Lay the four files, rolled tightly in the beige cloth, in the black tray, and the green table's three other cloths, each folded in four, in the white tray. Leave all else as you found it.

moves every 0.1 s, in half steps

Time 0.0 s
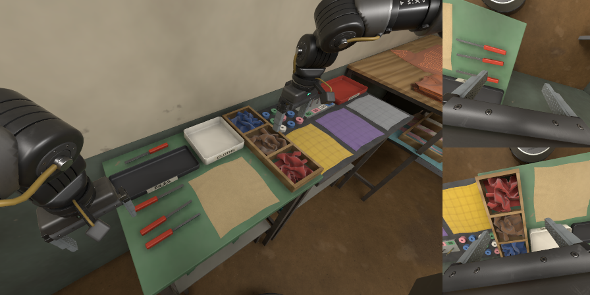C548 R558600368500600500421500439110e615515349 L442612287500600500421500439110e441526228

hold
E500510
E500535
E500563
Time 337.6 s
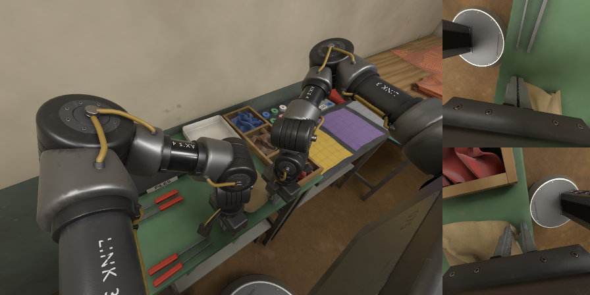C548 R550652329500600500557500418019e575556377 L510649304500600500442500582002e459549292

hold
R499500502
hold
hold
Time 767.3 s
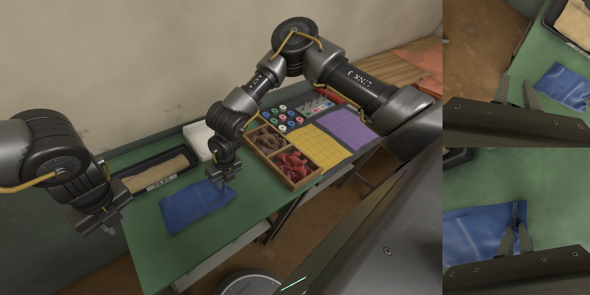C548 R508652341501600500585499552012e546545371 L443626294500600500565500576026e415525249

R508502503
R508502505500500500505
R508500505
R510500506 L503502502500502500500
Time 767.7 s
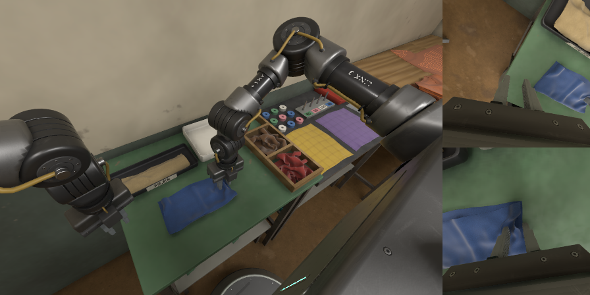C548 R509652342501600500585499553026e547545372 L443626294500600500565500576026e415525249

R511498505 L512506510500508500500
R513498506 L520508517500514500500
R512496508 L525512521500516500500
R510492506 L530516524500516500500
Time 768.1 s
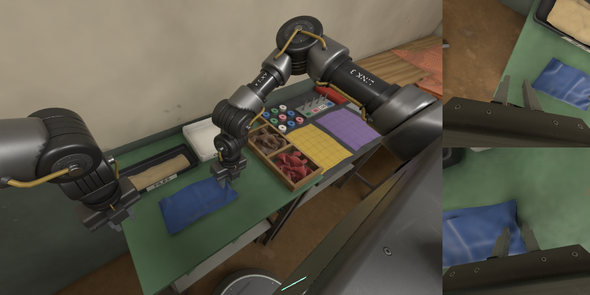C548 R512652343501600500585499552026e549545374 L446627297500600500571500570026e417526254

R510482504 L533520526500518500500
R510474504 L534520529500518500500
R510464506 L537524528500516500500
R514452511 L540526530502516501500
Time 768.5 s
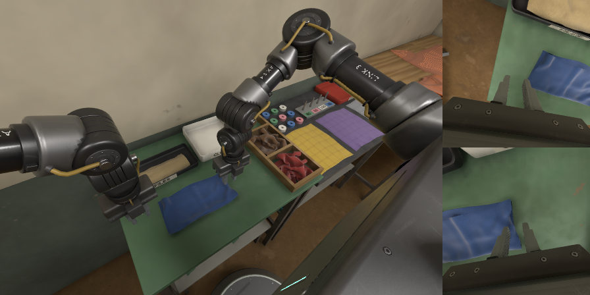C548 R514646344500600500585499552026e552541375 L454632303500600499579500561026e421529264

R519440519 L543530532502516501500e528518553
R520432525 L544530535500514500500e529520554
R518440523 L537526528500512500500e524516541
R514456519 L526518519500508500500
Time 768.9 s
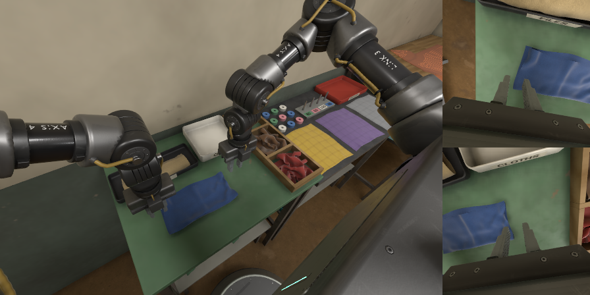C548 R518633349500600500585500552026e560530376 L462638310500600500585500552026e427533274

R506476509 L511510509500504500500
L503502502
hold
hold
